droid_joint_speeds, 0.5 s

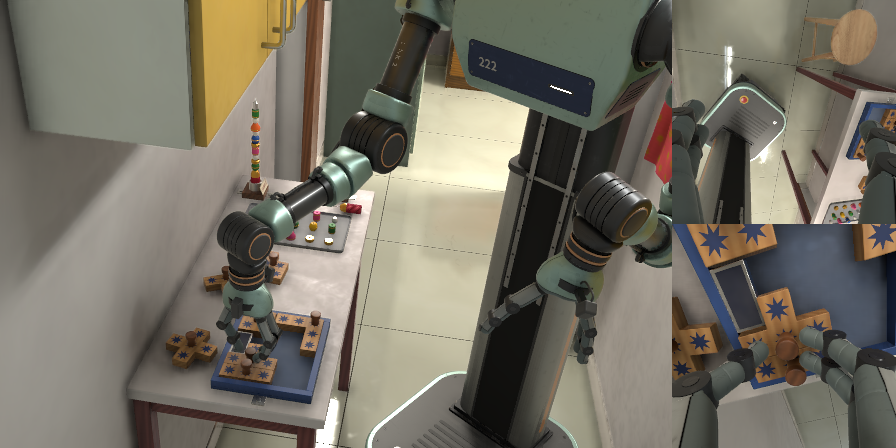R joints 22 -2 61 0 -83 -111, 525 -215 56, -1 2 -100, -38 93 2, 26, tips 0 -22 145, 12 21 147, -12 21 147. L joints -12 9 137 -161 114 -36, 343 216 257, 15 -17 -97, 64 -73 22, 126, tips 0 75 145, 12 -74 147, -12 -74 147. Torso joints 789. Base. Camera 1161 544 961, -63 -56 -54, -70 72 6

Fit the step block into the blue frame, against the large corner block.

[-0.24, 0.10, 0.57, 0.09, -0.32, -0.17, 0.80, 0.000, 0.000, 0.000, 0.000, 0.000, 0.000, 0.000, 0.000, 0.000, 0.00, -0.01, 0.00, -0.01, 0.00, 0.00, 0.00, 0.000, 0.000, 0.000, 0.000, 0.000, 0.000, 0.000, 0.000, 0.000, 0.000, 0.000, 0.000, 0.000]
